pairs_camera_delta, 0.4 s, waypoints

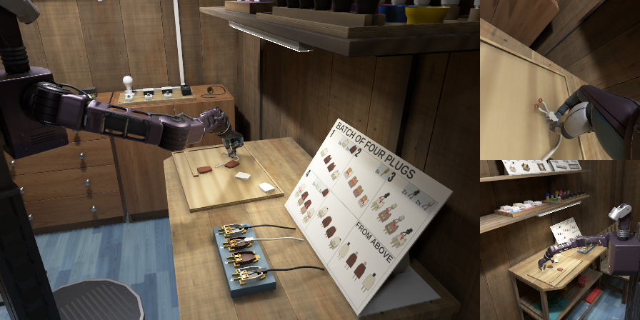R -26 -23 1385, 20 92 33, 44 -39 81, 0, tips 13 29 104, 14 47 106, 6 37 61, -9 34 54, -18 33 49. Base. Camera 587, -2 -91 -42

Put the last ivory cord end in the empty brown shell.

position x=+0 y=-11 z=-6 grip=+1 thumb thumb_x=+1 thumb_y=+5 thumb_z=-1 index index_x=+1 index_y=-6 index_z=-2 middle middle_x=+0 middle_y=+0 middle_z=-4 ring ring_x=+0 ring_y=+0 ring_z=-3 little little_x=+0 little_y=+0 little_z=-3 | base forward=+0 left=+0 turn_left=+0.0
